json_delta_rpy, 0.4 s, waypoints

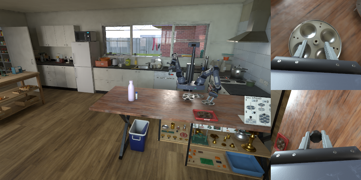R 498 -404 359, 55 -26 -80, -80 -46 -40, 30. L 680 157 45, 40 -52 -75, -79 -61 0, 48. Base. Camera 2734 -516 894, -92 -17 -34, -18 98 0

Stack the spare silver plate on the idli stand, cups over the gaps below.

{"right": {"position": {"x": -0.2, "y": 0.0, "z": 0.1}, "grip": 0.00}, "left": {"position": {"x": 7.2, "y": -9.7, "z": -12.3}, "rotation": {"roll": 0.0, "pitch": -0.2, "yaw": 0.1}, "grip": 0.36}}
